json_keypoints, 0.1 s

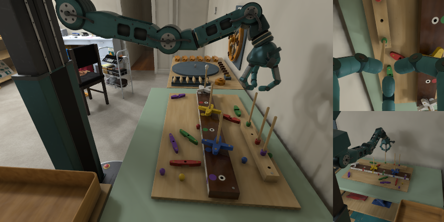R 723 -66 208, 0 -1 -100, -81 58 0, 20, tips 0 -18 137, 16 9 136, -16 9 136. Base. Camera 476 -694 476, -10 85 -51, 99 11 -1
{"arm": {"points": [723.9, -65.0, 328.1, 739.6, -77.4, 208.1, 707.4, -54.3, 208.1], "thumb": [0.0, -18.3, 136.5], "index": [15.5, 9.0, 136.2], "middle": [-15.5, 9.0, 136.1]}, "base": [0.0, 0.0, 0.000]}

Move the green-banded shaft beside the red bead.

{"arm": {"points": [735.3, -57.2, 320.0, 751.9, -68.7, 200.1, 719.2, -45.6, 200.0], "thumb": [0.0, -18.5, 136.6], "index": [15.6, 9.4, 136.3], "middle": [-15.6, 9.4, 136.3]}}
